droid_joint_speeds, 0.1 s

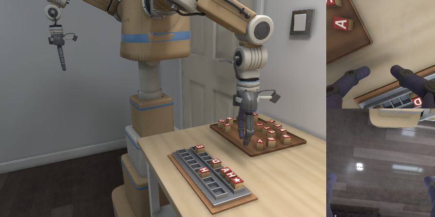R joints 121 9 -122 99 -59 26 89, 388 -129 251, 0 0 -100, 0 100 0, 126, tips 0 -74 146, 0 74 147. L joints 94 68 117 101 60 -4 -16, -54 615 77, 0 0 -100, 48 88 0, 30, tips 0 23 145, 0 -23 147. Torso joints 580. Base. Camera 411 1083 395, -38 -86 -33, -91 42 -5

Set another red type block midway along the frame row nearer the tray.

[0.00, 0.00, 0.00, -0.01, 0.00, 0.00, -0.01, 0.00, 0.000, 0.000, 0.000, 0.000, 0.000, 0.000, -0.17, 0.75, 0.30, -0.24, -0.15, 0.04, -1.15, 0.77, 0.000, 0.000, 0.000, 0.000, 0.000, 0.000, 0.000, 0.000, 0.000, 0.00]
